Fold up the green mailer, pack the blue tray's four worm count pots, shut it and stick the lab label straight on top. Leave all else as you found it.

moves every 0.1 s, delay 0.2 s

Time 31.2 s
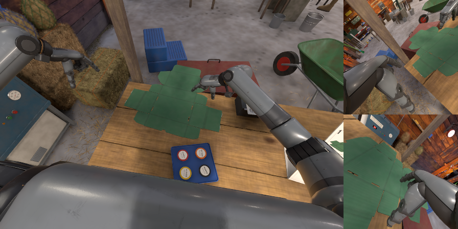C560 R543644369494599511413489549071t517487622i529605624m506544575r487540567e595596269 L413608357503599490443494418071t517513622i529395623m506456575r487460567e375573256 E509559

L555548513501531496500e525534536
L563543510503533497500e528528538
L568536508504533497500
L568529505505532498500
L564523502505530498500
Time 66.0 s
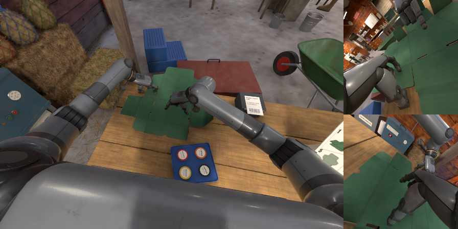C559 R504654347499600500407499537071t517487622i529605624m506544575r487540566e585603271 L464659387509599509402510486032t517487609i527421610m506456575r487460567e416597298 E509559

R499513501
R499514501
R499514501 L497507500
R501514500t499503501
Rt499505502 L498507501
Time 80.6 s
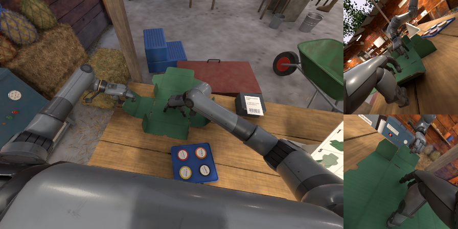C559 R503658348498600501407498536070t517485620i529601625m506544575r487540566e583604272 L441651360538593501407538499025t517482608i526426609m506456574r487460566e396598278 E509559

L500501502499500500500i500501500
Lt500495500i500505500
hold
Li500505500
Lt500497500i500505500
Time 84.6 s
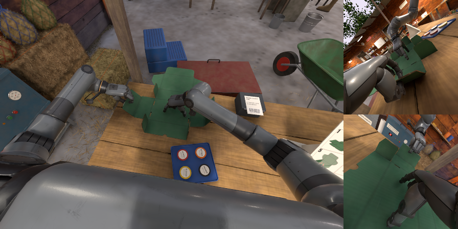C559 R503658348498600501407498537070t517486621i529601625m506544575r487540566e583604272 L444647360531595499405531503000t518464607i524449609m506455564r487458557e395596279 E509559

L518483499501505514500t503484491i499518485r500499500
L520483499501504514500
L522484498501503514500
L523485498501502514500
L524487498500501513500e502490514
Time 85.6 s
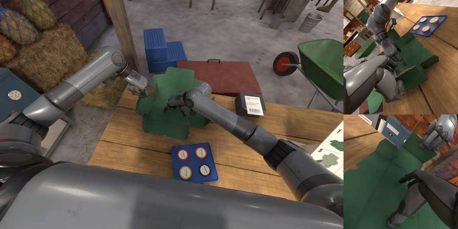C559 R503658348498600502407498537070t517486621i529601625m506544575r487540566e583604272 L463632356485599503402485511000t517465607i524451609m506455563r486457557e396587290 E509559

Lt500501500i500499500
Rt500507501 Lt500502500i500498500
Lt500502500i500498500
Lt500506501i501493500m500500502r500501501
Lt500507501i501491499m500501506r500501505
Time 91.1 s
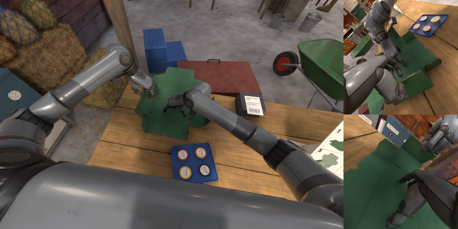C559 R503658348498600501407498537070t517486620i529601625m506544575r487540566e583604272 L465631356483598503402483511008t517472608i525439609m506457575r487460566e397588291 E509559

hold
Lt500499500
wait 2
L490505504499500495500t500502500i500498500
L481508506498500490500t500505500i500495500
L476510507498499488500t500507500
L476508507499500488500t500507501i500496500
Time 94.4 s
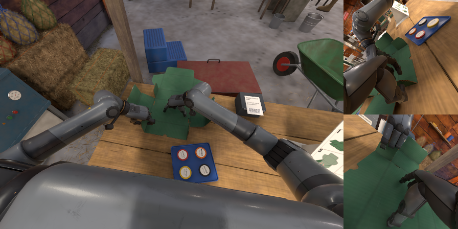C559 R503658348498600501407498537070t517486621i529601625m506544575r487540566e583604272 L465649326502600508401502490013t518475608i526434609m506457575r487460567e383592256 E509559

Lt500498500i500506500
Lt500498500i500506500
Lt500498500i500506500
Lt500497500i500506500
Lt500501500i500506500
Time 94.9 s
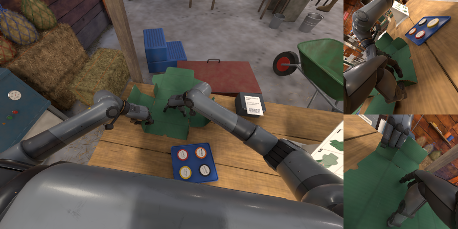C559 R503658348498600501407498537070t517486621i529601625m506544575r487540566e583604272 L465649326502600508401502490004t518470608i525444610m506456575r487460567e383591256 E509559

Lt500500499i500501499
Lt500495498i500504497m500500498r500500499
Lt501486495i499510493m500500497r500500497
Lt503480491i499516489
Lt503481490m500500497r500500497
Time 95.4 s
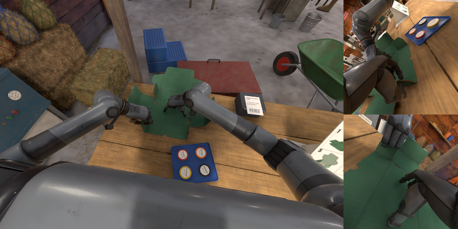C559 R503658348498600501407498537070t517486621i529601625m506544575r487540566e583604272 L465649326502600508401502490000t517468607i524451606m506456574r487460566e383591256 E509559

Lt503481490i499514491m500500497r500500497
Lm500500497r500500497
Li499514490m500500497r500500497
Lm500500497r500500497
hold
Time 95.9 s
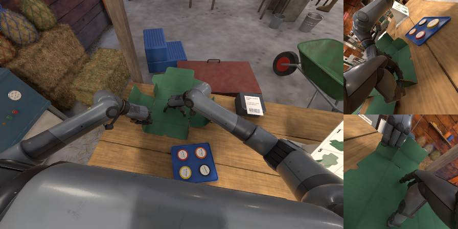C559 R503658348498600501407498537070t517486621i529601625m506544575r487540566e583604272 L465648326502600508401503490000t517466607i524452607m506456569r487460560e383591256 E509559

Lm500500497r500499497
hold
L500500507502500500500
L501495513506500499500i499515489m500500497r500499499
L502493519507500499500
R503515499 L503494522504500500500
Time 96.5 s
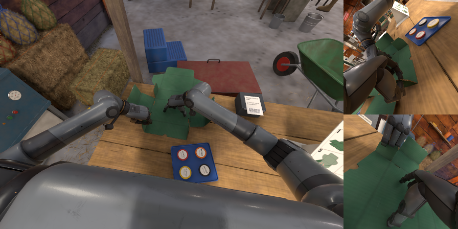C559 R503658348498600501407498537070t517486621i529601625m506544575r487540566e583604272 L465648327502599510401503490000t517466607i524452607m506456565r487459557e383592256 E509559

L504497523498500501500
L504499523491500502500
L503502523485500503500
L503505522483500503500
L504506522483500503500
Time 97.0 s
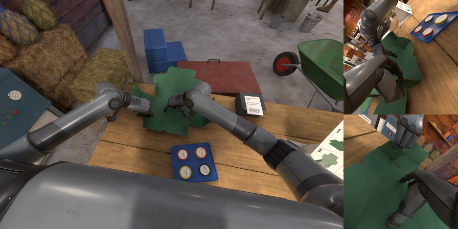C559 R503658348499600502407498538069t517487621i529601625m506544575r487540566e583604272 L467644337501600503400501490000t516466607i524452607m506456563r487458557e387593268 E509559

L503508520483500504500
L503509520487500503500
L503511521495500501500
L503513521502500500500
L503515520506500499500
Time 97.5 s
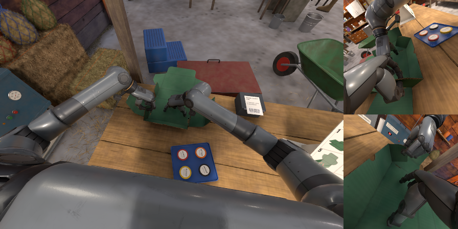C559 R503658348498600502407498538069t517487621i529601625m506544575r487540566e583604272 L468645345496598480401494490000t515465606i524452607m506456563r487458557e396594284 E509559

L502516517507500499500
L501516512505500499500t507482491i499515487m500499500r500499500
L500513507503500500500
hold
L500506502
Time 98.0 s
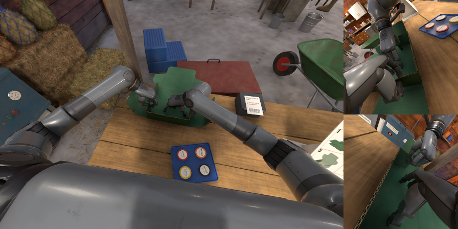C559 R503658348498600502407498537069t517486621i529601625m506544575r487540566e583604272 L470650353498599489401497490000t514465607i524452607m506455563r486457557e399596285 E509559

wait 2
L500506502
hold
L500506502500501500500
Rt499506501
L500506502500500500500
hold
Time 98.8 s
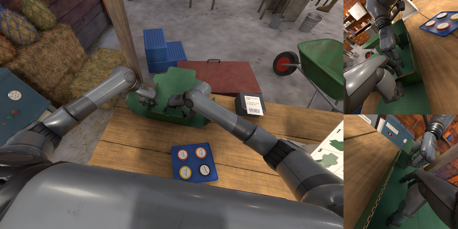C559 R503658348498600502407498538069t517487621i529601625m506544575r487540566e583604272 L470651353498599490401497490000t514465607i524452607m506455563r486457557e399596285 E509559

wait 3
L500504502t504491496i499508494
L500503502t500499500i500501500
L500502502t500501500i500499500
Lt500502500i500498500
Lt500503500i500498500
Lt500503500i500497500
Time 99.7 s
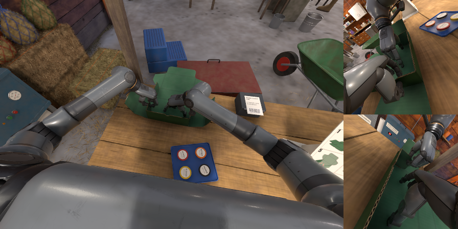C559 R503658348498600502407498538069t517487621i529601625m506544575r487540566e583604272 L470650353498599490401497490000t514467607i524451607m506455563r486457557e399596285 E509559

Lt501508500i501487501m500501504r500501504
Lt502506501m500502507r500501505
Lt502502501i501490502m500501508r500501505
L500500503t502501501i501494501m500500507r500501505
L501492508t502504500i501492501m500500505r500501505
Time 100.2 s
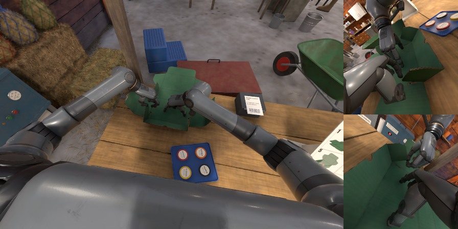C559 R503658348498600501407498537069t517487621i529601625m506544575r487540566e583604272 L470651353498599490401497490009t515474607i525439608m506456568r487458560e399596285 E509559

L503484516t501504500m500500503r500501504
L506485529504500499500
L509492540508499498500i500499500
L510499545510499498500m500500501
L510502546511499498500
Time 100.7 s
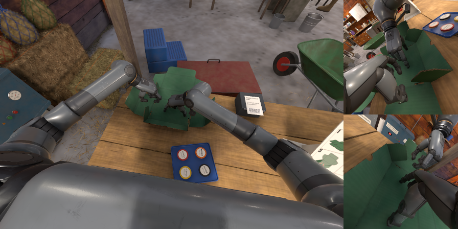C559 R503658348498600502407498538069t517487621i529601625m506544575r487540566e583604272 L473644364499600496401499489017t517477608i526430609m506456574r487459566e404595291 E509559

L509503545511499498500
L508504543510499498500
L507506534508499498500
L505508523506500499500
L502511513
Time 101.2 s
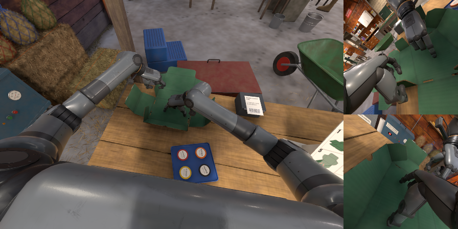C559 R503658348498600501407498537069t517487621i529601625m506544575r487540566e583604272 L478645386503599513401505488017t517477608i526430609m506456575r487459566e415594300 E509559

L501513506
L500510503
hold
hold
Rt498506501 Lt500497500i500503500
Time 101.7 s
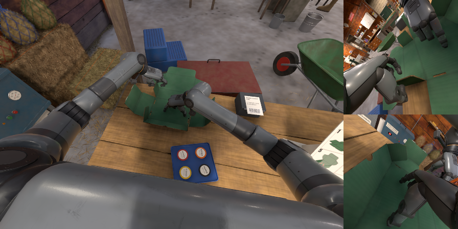C559 R503658348498600501407498537069t517487621i529601625m506544575r487540566e583604272 L478649390504599516401505489017t517477608i526430609m506456575r487459566e418595302 E509559

Lt500495500i500505500
L500502502i500505500
Li500505500
Li500505500
Lt500499500i500505500
Lt500498500i500505500
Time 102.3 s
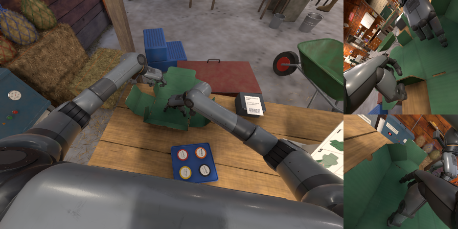C559 R503658348498600501407498538069t517487621i529601625m506544575r487540566e583604272 L478649390504599516401505489009t517472608i525436609m506456575r487459566e418595302 E509559

Lt500497500i500505500
Lt500496500i500505500
Lt500501500i500505500
Li500505500
Lt500498499i500502499
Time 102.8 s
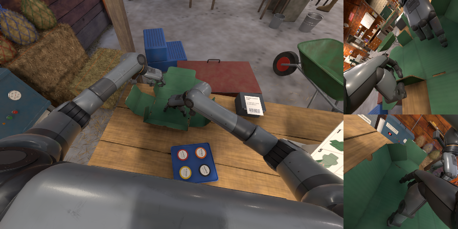C559 R503658348498600501407498538069t517487621i529601625m506544575r487540566e583604272 L478649390504599516401505489002t517470608i525445609m506456575r487459566e418595302 E509559

Lt501490496i500506495m500500498r500500499
Lt502483493i499512491m500500497r500500497
Lt503480490i499515489
Li499511492m500500497r500500497
Lt503480490i499513492r500500497
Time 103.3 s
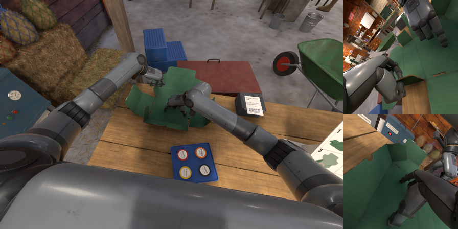C559 R503658348498600501407498538069t517487621i529601625m506544575r487540566e583604272 L478649390504599516401505489000t517467607i524452605m506455574r487459564e418595302 E509559

Lm500500497
Lm500500497r500500497
Li499513490m500500497
Lt504481489m500500497r500499497
hold
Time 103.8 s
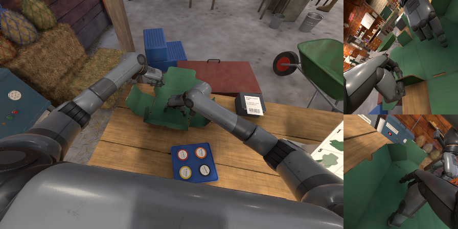C559 R503658348498600502407498538069t517487621i529601625m506544575r487540566e583604272 L479649390504599516401506489000t517466608i524452607m506454571r487459560e418595302 E509559

Lm500500497r500499498
L499501500
L498496493496500501500
L496493487494500502500m500500497r500499499
L495493483497499501500
L495495483503499499500t505480489i499516488
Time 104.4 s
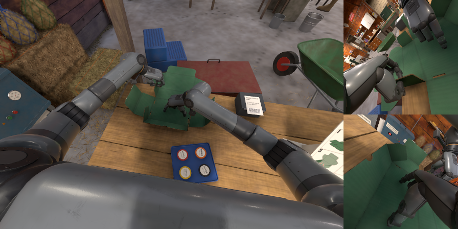C559 R503658347498600501407498537069t516487621i529601625m506544575r487540566e583604272 L478647386503599512401504489000t516465608i524451607m506454567r487458557e416594300 E509559

Rt500505501 L495498483509500498500t506479489m500501498
L496500482513500497500
L497502481515500496500i499517486
L497505481515500497500
Rt501505501 L497508481513500497500
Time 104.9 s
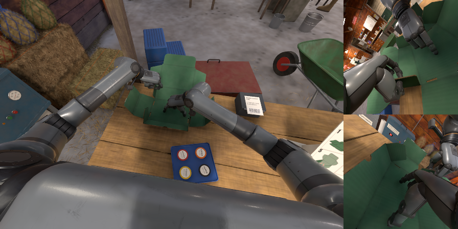C559 R503658347498600501407498536069t516487621i529601625m506544575r487540566e583604272 L476644379506596528401510489000t515464608i524451608m506455564r486457557e404599287 E509559

L497510481508501498500
L496513480499501500500
L496516481493500502500
Rt502505501 L497519483490500502500t508481489i499518485
L498520487491500502500
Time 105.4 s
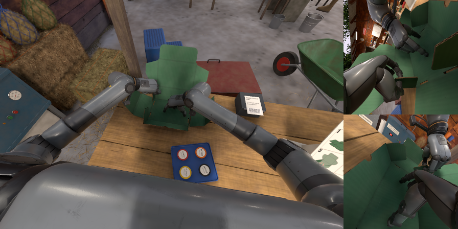C559 R503658348498600501407498536069t516487621i529601625m506544575r487540566e583604272 L474645368509591541401514491000t514463607i524451608m506455563r486457557e398601275 E509559

L498519494
L499517499
L499515502
Rt503505501 Lt507481489i499517487
hold
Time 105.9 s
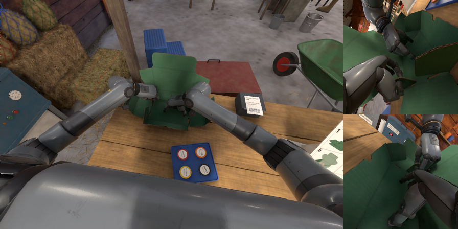C559 R503658348499600502407498536069t516487621i529601625m506544575r487540566e583604273 L473649364508593535401512490000t514464607i524451608m506454562r486457557e397601275 E509559

hold
Rt504505501
hold
hold
hold
Rt504504501
hold
Rt505504501
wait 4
R504505501t505508503i499485503
R504495501t505509503i499484503
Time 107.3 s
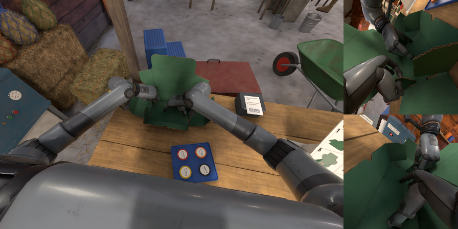C559 R503658348499600502407498536069t516487621i529601625m506544575r487540566e583604273 L473649364508593535401512490000t514464607i524451608m506454562r486457557e397601274 E509559

R503485502
R501477502t498503501
R501475501t496499500i501508498
R501477501t496501500i501511498
R503480500500500501500t498504500
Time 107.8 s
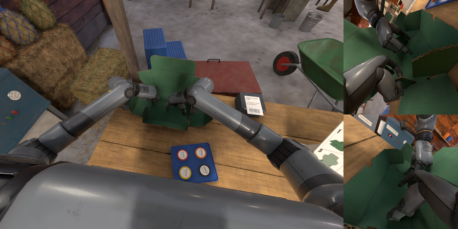C559 R504647347499600501407498537055t518495624i527590627m506544575r487540566e586602272 L473650364508593535401512490000t514464607i524451608m506454562r486457557e397601274 E509559

R505484498501500501500t499513502i500495501m500500498r500500498 L499510501
R507488498502501502500t500503500i500499499m500500501r500500501
R507491498502502502500t500502500i500500499m500500501r500500501
R508493497502502502500t500498499i500503498
R509494496503502503500t500501499i500499499
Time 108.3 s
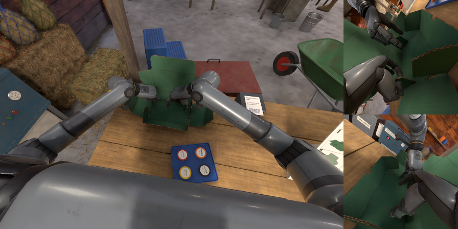C559 R507640345496600504408495538049t517502624i528593626m506544575r487540566e590601270 L473650364508593535401512490000t514464607i524451608m506454562r486457557e397601274 E509559

R510495495503501503500t500502498i500497500
R510496494503501503500t500503496i500495497
R510496495503502503500t500504494i500495496
R509497494503502503500t500504493i500495493
R508498493t500504493i500495493
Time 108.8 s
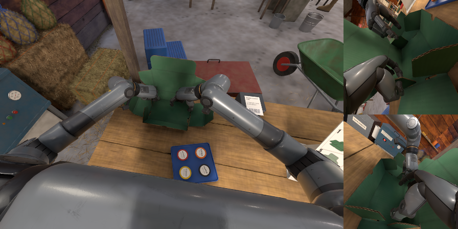C559 R512636341490599511410486541042t517506619i527587622m506544575r487540567e596601262 L473650364508593535401512490000t514464607i524451608m506454562r486457557e397601274 E509559

R509499492501501501500t500504499i500497500
R508499492t500512499i499489499m500500497r500500498
R507500491t500504494i500496493m500500499r500500499
R506501490i500499493m500500501r500500501
R506503490t500498494i500502493m500500502r500500501
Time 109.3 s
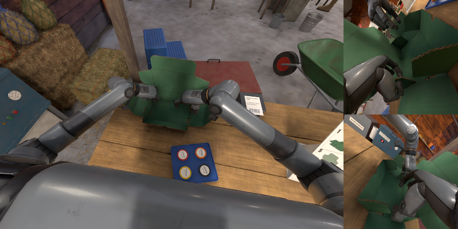C559 R516635336489598513410484541027t517516614i526577616m506544573r487540566e601601254 L473650364508593535401512490000t514464607i524451608m506454562r486457557e397601274 E509559

R506503490t500502497i500498497m500500501
R506504491t500504498i500496497
R504505492t500504499i500496499
R504508493t500505500i500495500
R503512496i500495500
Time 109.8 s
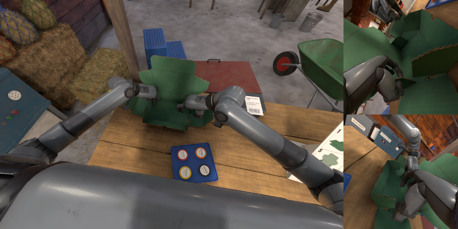C559 R519636330489598513410484541025t517518608i527576609m506544575r487540567e604601248 L473650364508593535401512490000t514464607i524451608m506454562r486457557e397601274 E509559

R502516498i500495500
R500517500t500502500i500496500
R499516501t500502500
R500510501i500499500
Rt500503499i500495498m500500498r500500499
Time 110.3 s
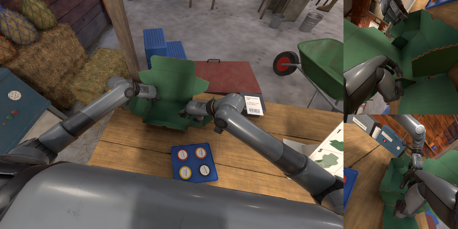C559 R520644328489599513410484541017t518523608i526569609m506544575r487540567e604602245 L473650364508593535401512490000t514464607i524451608m506454562r486457557e397601274 E509559

R500501502t500508497i499491496m500500497r500500497
Rt501510497i499488496m500500497
Rt501514495i499486494m500500497r500500497
Rt499499502i500501503m500500502r500500502
Rt499497503i500500505m500500503r500500503
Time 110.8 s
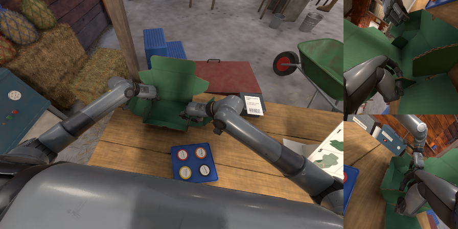C559 R520644328489598513410484541000t518535604i525554603m506544571r487540563e604602245 L473650364508593535401512490000t514464607i524451608m506454562r486457557e397601274 E509559

Rt499496503i500501505
Rt500502501i500497501
Rt500505500i500495500
Rt500506500i500495500
Rt500505500
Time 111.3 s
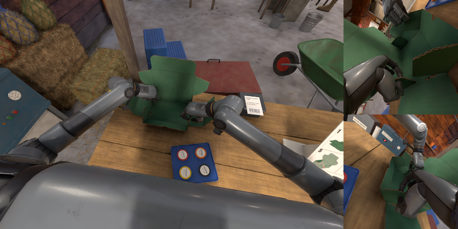C559 R520644328489598513410484541000t517533607i525555609m506544575r487540567e604602245 L473650364508593535401512490000t514464607i524451608m506454562r486457557e397601274 E509559

Rt500504500
Rt501504497i500495496m500500499r500500499
Rt502511493i499488491m500500497r500500497
Rt503517489i499483486
Ri499484488m500500497r500500497
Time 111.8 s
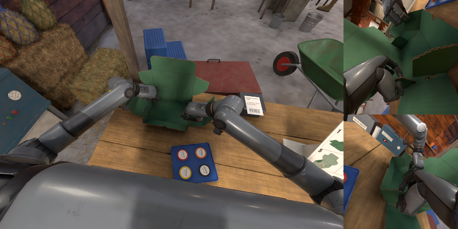C559 R520644328489599513410484541000t517537607i524551608m506544574r487540566e604602245 L473650364508593535401512490000t514464607i524451608m506454562r486457557e397601274 E509559

Rt503518490i499483487m500500497r500500497
Rm500500497r500500497
Rm500500497r500500497
Rm500500497r500500497
hold
R500501503499499501500m500500497r500501498
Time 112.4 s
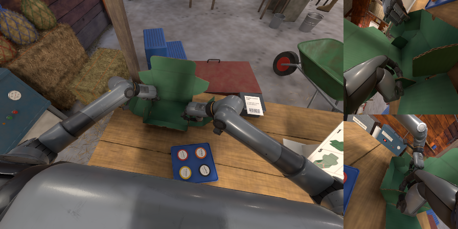C559 R520644328489599513410484541000t517537607i524551609m506544568r487540560e604602245 L473650364508593535401512490000t514464607i524451608m506454562r486457557e397601274 E509559

R501504507495498504500
R502506512491497507500
R503508514488496509500m500501498r500501499
R503509514488496510500
R502511514490496511500
